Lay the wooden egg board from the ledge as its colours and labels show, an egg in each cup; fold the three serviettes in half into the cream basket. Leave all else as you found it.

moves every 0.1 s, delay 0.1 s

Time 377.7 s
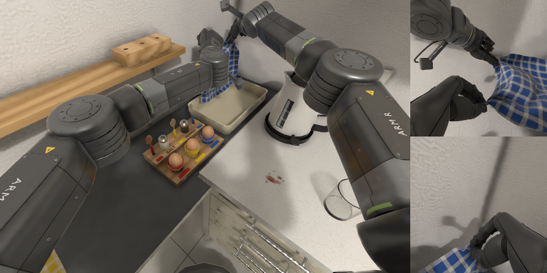C547 R528565441468582548526459588000t515532624i523545624m507545624r490543556l478542551e564543323 L502566409456553573459560432000t519457626i523443625m507453625r490457556l478458551e456553301 E489546

R505512493497501495500 L505514494497500493500
R506511491497501495500 L506514492496500492500
R506511491497502496500e507499499 L506511492496501491500
R508509490497502497500e510499498 L506509491495501490500
R508508490497501497500e510499498 L507508490494502488500
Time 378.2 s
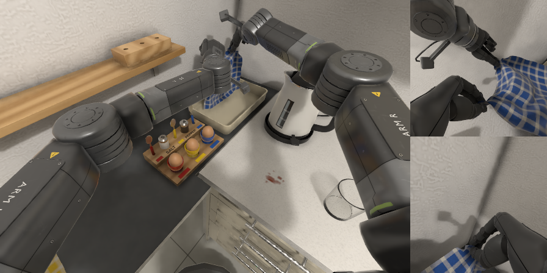C547 R532572438475586544525462589000t515532624i523545624m507545624r490543556l478542551e569543322 L505573407465563569467561428000t519456625i524443625m508453625r490457556l478458551e455557301 E489546

R510508489497501498500 L508506489494502486500e495500501
R511507488496501498500 L509506489494503485500e492496501
R512506487496501498500 L509505489494503486500e493496501
R511506487496501498500 L510505488493503487500e494499500
R512507488496502498500 L510506488493503488500e496497501
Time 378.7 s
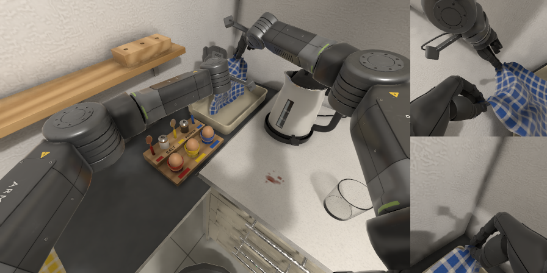C547 R537576434479589539525466591000t515532624i523545624m507545624r490543556l478542551e575542321 L511577402483575564477560423000t520456625i524443625m508453625r490457556l478458551e452556301 E489546

R511507488496503498500 L511507488493504489500e495499500
R512507488495503497500 L511507488494504492500e498502500
R511507488495503497500 L510508489494503494500e500505499
R512508488495504496500 L511508489494503495500e502505499
R512509488495504496500 L511509488494503495500e503506500
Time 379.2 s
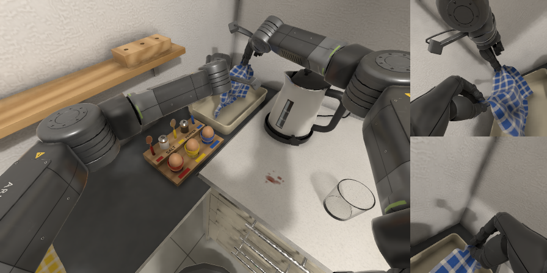C547 R544581428486593533529473592000t515532624i523545624m507545624r490543556l478542551e581541319 L518582396500584554481553417000t520456625i524442625m508453625r490457556l478458551e449557301 E489546

R512508488495505496500 L512509488495503496500e502503499
R511509488495505495500 L511509488495503497500e503499500
R510510489494506495500 L511509489495504497500e502495500
R509510490494506495500 L510510489495503497500e503497500
R508511491494506494500 L508511490496503497500
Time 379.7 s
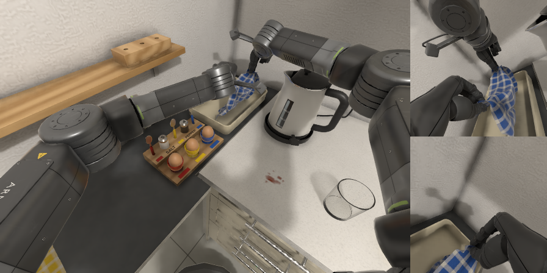C547 R551587423496597524536479591000t515532624i523545624m507545624r490543556l478542551e583541318 L524588391508588546479547414000t520455625i524442625m508453625r490457556l478458551e449557301 E489546

R507512491495506494500 L508512491496504498500
R506514492495507493500 L507512492496506499500
R505515493494507493500 L507512493496506500500
R504514494494507494500 L505512494496506501500
R503512495495506494500 L505511495496507502500
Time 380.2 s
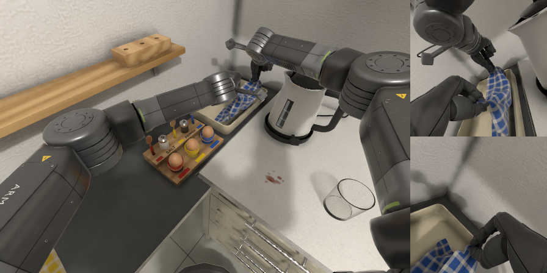C547 R555594419509599514544483588000t515532624i523545624m507545624r490543556l478542551e578543320 L528595387512591539472541413000t520455625i524442625m507453625r490457556l478458551e450559301 E489546

R502510496496506495500 L504510495497506502500
R502509497497505495500 L503508495498505501500
R501507497498504496500 L501506496498504501500
R500504497499502497500 L500503498499503501500
L500501498
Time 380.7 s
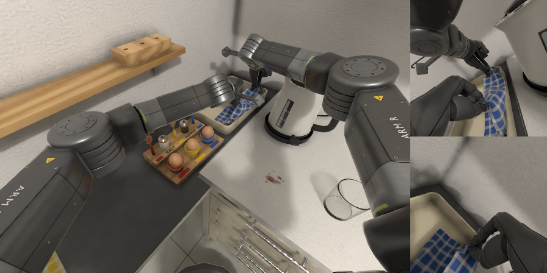C547 R556599418517598509550484585000t515532624i523545624m507545624r490543556l478542551e572545322 L530599386513593534464536414000t520455625i524442625m507453625r490457556l478458551e451560301 E489546

R500499498
hold
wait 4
R499499499 L499499499
hold
hold
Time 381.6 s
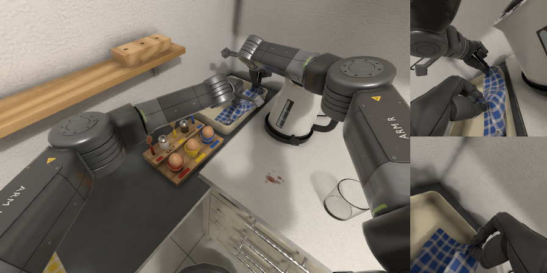C547 R556600418517598508550484585000t515532624i523545624m507545624r490543556l478542551e572545322 L530600386513593534464536414000t520455625i524442625m507453625r490457556l478458551e451561301 E489546

hold
R498496500501499501500 L498497500500499500500
R496493501501498502500 L496494501501498499500
R495489502502497504500 L494491503502496498500
R494487503503496505500 L491490504503494498500
R491485505505494506500 L490488506503493499500
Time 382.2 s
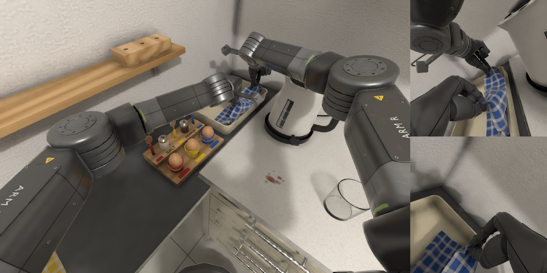C547 R554597420512599511547484587000t515532624i523545624m507545624r490543556l478542551e573544321 L528597388513592536469539413000t520455625i524442625m507453625r490457556l478458551e450560301 E489546

R489484507506493507500 L488487507504493500500
R488484508506493507500 L487487508505494500500
R488486508506493507500 L486488509505495501500
R487487509506493507500 L486489510506496503500e501493501
R487489509506494506500 L485490510506496504500
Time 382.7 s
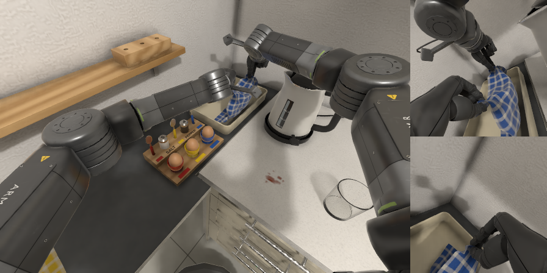C547 R548590425498598522538480590000t515532624i523545624m507545624r490543556l478542551e576544321 L522592393507589545477545414000t520455625i524442625m507453625r490457556l478458551e449558301 E489546

R486490510507494506500e496500502 L485490509507497505500
R485491510507494506500 L485491510507497506500
R486491509507494506500 L486492509507497507500
R487493507506495505500 L488493508506497506500
R490495506505496503500 L490495506506497505500
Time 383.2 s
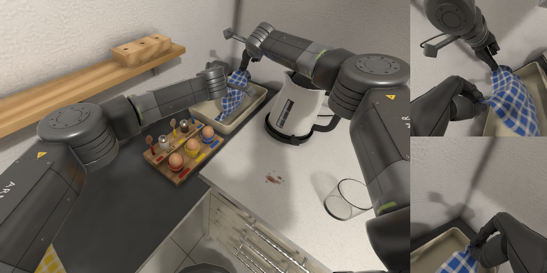C547 R541586430486594532532474591000t515532624i523545624m507545624r490543556l478542551e575544321 L515588399496584555476552418000t520455625i524442625m507454625r490457556l478458551e449556301 E489546

R491496505504497503500 L492496505505497505500
R493497504504498502500 L493497504504498504500
R495497502503498502500 L494497503503499503500
R497498500
hold
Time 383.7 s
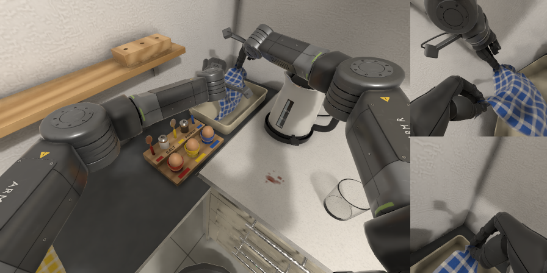C547 R538585433482592536529470591000t515532624i523545624m507545624r490543556l478542551e574545321 L512587401489580559475556421000t520456625i524442625m507454625r490457556l478458551e450556301 E489546

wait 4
R499498498501500500500 L499498498501500502500
R499497498501500501500 L499498498502499504500
R499497498502499502500 L499497498503499506500
R498496499503498502500 L499497499504499508500
R497496500504498502500 L498497501505499510500e510505499
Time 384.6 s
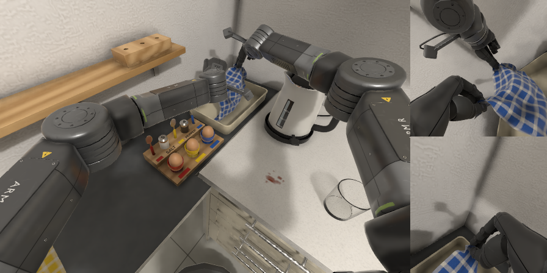C547 R538585433480590537529469591000t515532624i523545624m507545624r490543556l478542551e576546321 L511586401484577562473556422000t520456625i524442625m507454625r490457556l478458551e452556301 E489546

R494495502504498503500 L496497502506499512500
R493495503504498503500 L493497503506499513500
R492495504504498503500 L493495504506499512500e508504498
R491495504503499502500 L492495504506499512500e507507498
R490496505503499502500 L491496505505499512500e507506498
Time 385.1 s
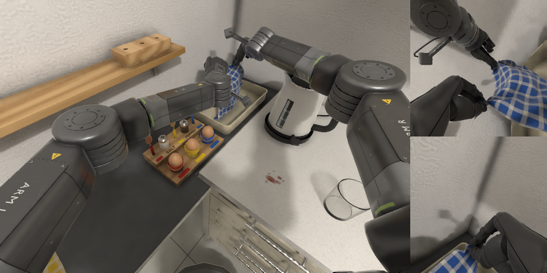C547 R535583436474587543527464589000t515532624i523545624m507545624r490543556l478542551e574547321 L509585404468566568462557427000t520455625i524442625m507455624r490457556l478458551e455558301 E489546

R489496506503498502500 L490497506505500512500
R490496506503499502500 L490496506505500511500
R489495507502499502500 L490496506505500510500e505505499
R488495507 L490496507504500509500e505506498
R489496507501499501500 L489497507503501507500e504505500
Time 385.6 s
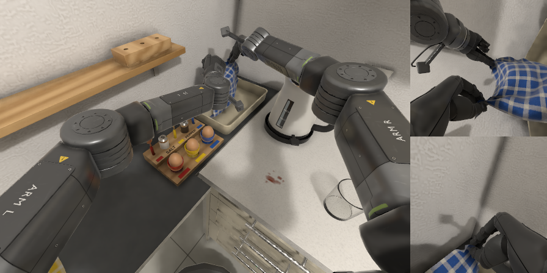C547 R530581440470584545527462589000t515532624i523545624m507545624r490543556l478542551e566549323 L504583408456552573451554432000t520455625i524442625m507455624r490457556l478458551e456560300 E489546

R490497505 L489496506503500506500
R493497503 L491497504502500504500
R494498501501500500500 L495498502501500503500
L497498500
hold
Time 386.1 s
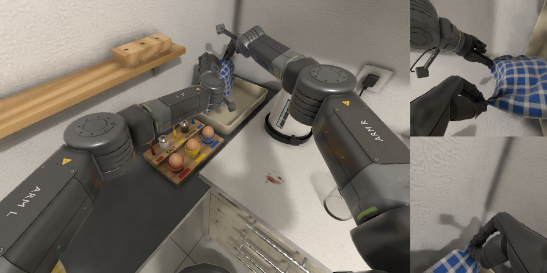C547 R526581443469583546526461588000t515532624i523545624m507545624r490543556l478542551e557550323 L500582411452546575447552433000t520455625i524442625m507455624r490457556l478458551e457561300 E489546

hold
hold
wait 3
R499498496
hold
hold
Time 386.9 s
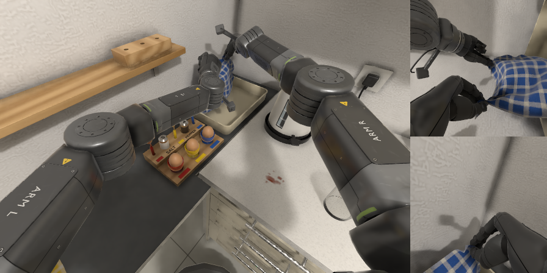C547 R526581443469583546526461588000t515532624i523545624m507545624r490543556l478542551e558550323 L500582411452546575447552433000t520455625i524442625m507455624r490457556l478458551e457561300 E489546

hold
R499499496 L499499498499500499500
R500500496500501501500 L499499498497500498500
R501501496499502501500 L500500498495500496500
R502502495499502500500 L500501498494500495500
R502503494498503500500 L502502497492500493500
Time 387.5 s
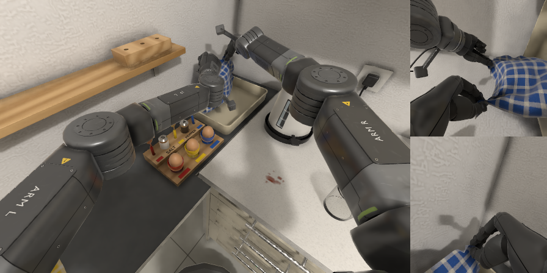C547 R526581443469583546528462588000t515532624i523545624m507545624r490543556l478542551e559550323 L500583411453550573448551431000t520455625i524442625m507455624r490457556l478458551e457560300 E489546

R503504494498504500500 L502502496491500492500
R503505493497504499500 L503503494490500491500
R504506493497503498500 L503504494490501491500
R504506493497503498500 L504505494491501491500
R505507492497503497500 L504505494491502491500
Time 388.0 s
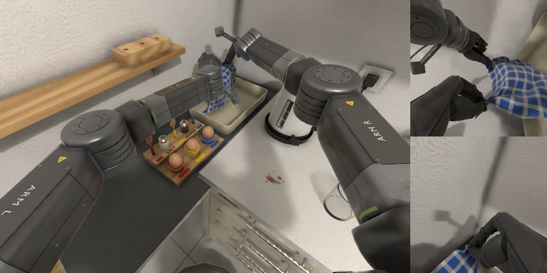C547 R529585441473586544533465588000t515532624i523545624m507545624r490543556l478542551e561550323 L502586409463569562455546423000t520455625i524442625m507455624r490457556l478458551e457559300 E489546

R506507492496503497500 L504506494491502491500
R506507492496503496500 L504506493492503490500
R506507491496503496500 L505507492493503490500e495498501
R506508491496503495500 L505508492493503490500e495496501
R507508491495503495500 L506508492493504491500e496497501
